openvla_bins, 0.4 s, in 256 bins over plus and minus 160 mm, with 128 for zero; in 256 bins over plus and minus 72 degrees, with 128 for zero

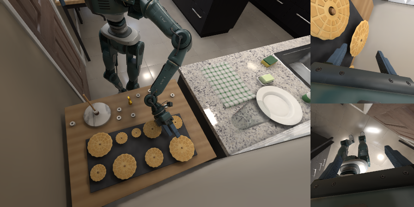R -514 -528 698, -7 48 88, -88 -44 17, 110. L 92 155 699, 54 84 8, 33 -12 -94, 75. Base. Camera 758, 7 -48 -88

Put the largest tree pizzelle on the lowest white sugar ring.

128 128 128 128 128 128 255 139 143 129 128 128 128 82 128 128 128
